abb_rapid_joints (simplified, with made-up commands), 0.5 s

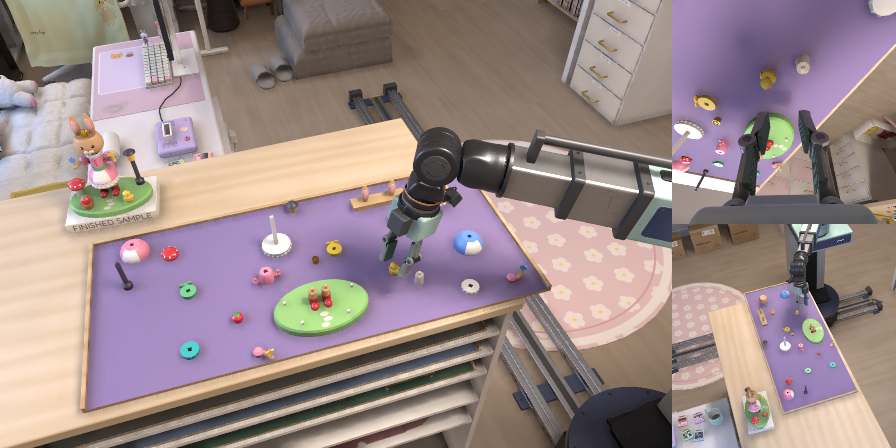R joints 30 96 67 67 8 -83 127, 619 -295 923, 26 1 -97, -38 92 -9, 35. Torso joints 591. Base. Camera 874 295 1669, -17 -68 -71, -96 28 -4
MoveAbsJ [30.2,96.0,66.9,66.9,7.9,-83.5,126.5], v10, fine, tool0;
g_MoveTo 34.8;
Set_torso [590.7];
Set_base [0.0,0.0,0.0];

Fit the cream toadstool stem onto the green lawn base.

MoveAbsJ [29.5,94.9,70.6,70.6,0.1,-95.0,119.0], v100, fine, tool0;
